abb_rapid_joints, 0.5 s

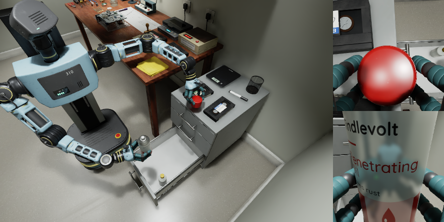R joints 30 -7 -39 48 108 -42 -13, 519 189 550, 22 97 -12, 98 -22 3, 54, tips 19 -34 130, 19 36 131, -19 37 131, -19 -36 131. L joints 94 91 -96 84 -84 59 -102, 503 567 689, 49 -3 -87, -6 -100 1, 53, tips 19 33 130, 19 -36 131, -19 -33 131, -19 30 130. Torso joints 405. Camera 942 22 1415, -51 38 -77, 60 80 -1
T_ROB_R: MoveAbsJ [30.4,-7.2,-39.0,48.5,107.5,-42.4,-13.0], vmax, fine, tool0;
T_ROB_R: g_MoveTo 54.3;
T_ROB_R: Set_thumb [18.6,-34.1,130.2];
T_ROB_R: Set_index [18.6,36.4,131.0];
T_ROB_R: Set_middle [-18.6,37.1,131.2];
T_ROB_R: Set_ring [-18.6,-35.5,130.9];
T_ROB_L: MoveAbsJ [93.9,91.0,-95.7,84.5,-84.0,59.0,-101.6], vmax, fine, tool0;
T_ROB_L: g_MoveTo 52.5;
T_ROB_L: Set_thumb [19.0,32.7,130.0];
T_ROB_L: Set_index [18.6,-36.1,131.2];
T_ROB_L: Set_middle [-18.6,-33.4,130.8];
T_ROB_L: Set_ring [-18.6,30.3,130.3];
Set_torso [405.1];

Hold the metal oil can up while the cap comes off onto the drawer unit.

T_ROB_R: MoveAbsJ [30.4,-7.2,-39.0,48.6,107.5,-42.4,-12.9], vmax, fine, tool0;
T_ROB_R: g_MoveTo 39.3;
T_ROB_R: Set_thumb [18.6,2.4,116.2];
T_ROB_R: Set_index [18.6,-19.1,101.3];
T_ROB_R: Set_middle [-18.6,-19.6,101.4];
T_ROB_R: Set_ring [-18.6,19.6,101.4];
T_ROB_L: MoveAbsJ [87.6,88.7,-99.3,78.2,-78.5,50.2,-108.9], vmax, fine, tool0;
T_ROB_L: g_MoveTo 37.7;
T_ROB_L: Set_thumb [18.5,-0.4,118.0];
T_ROB_L: Set_index [18.6,15.4,104.7];
T_ROB_L: Set_middle [-18.6,15.4,106.0];
T_ROB_L: Set_ring [-18.6,-14.3,107.8];
